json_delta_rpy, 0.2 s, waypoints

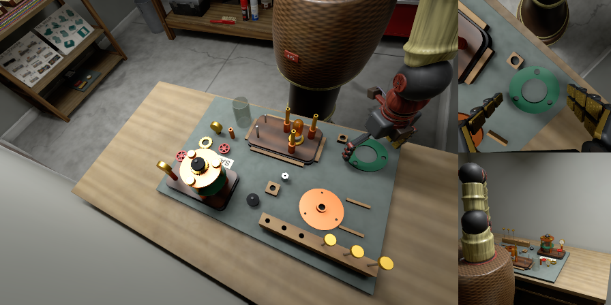R 312 386 41, 0 0 -100, -89 45 0, 132. Base. Camera 753 421 668, -22 -47 -85, -72 67 -19

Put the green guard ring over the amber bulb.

{"arm": {"position": {"x": 0.4, "y": -0.5, "z": -12.0}}, "base": {"forward": 0.0, "left": -0.1, "turn_left": 0.0}}
